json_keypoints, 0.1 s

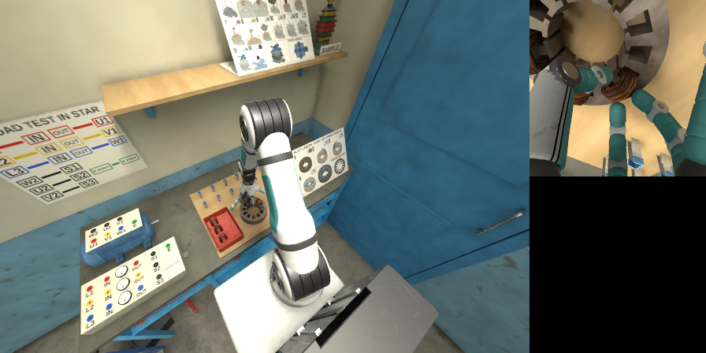R 511 -101 77, 0 0 -100, 97 -25 0, 29, tips 0 -22 147, 112 -37 130, 13 18 147, -14 19 146, -113 -36 129. Base. Camera 9 142 885, 55 -37 -75, -56 -83 0
{"arm": {"points": [511.3, -101.5, 197.1, 487.3, -95.4, 77.1, 534.9, -107.6, 77.0], "thumb": [0.0, -21.9, 146.5], "index": [112.1, -36.8, 129.8], "middle": [13.4, 18.4, 146.6], "ring": [-13.7, 18.7, 146.5], "little": [-112.5, -36.4, 129.3]}, "base": [0.0, 0.0, 0.000]}

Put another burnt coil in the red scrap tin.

{"arm": {"points": [510.9, -101.0, 197.8, 491.3, -95.9, 77.8, 530.9, -106.1, 77.9], "thumb": [0.0, -16.9, 146.5], "index": [112.6, -37.1, 129.4], "middle": [10.4, 14.4, 146.6], "ring": [-10.7, 14.7, 146.5], "little": [-112.6, -36.3, 129.2]}, "base": [0.0, -0.1, -0.001]}
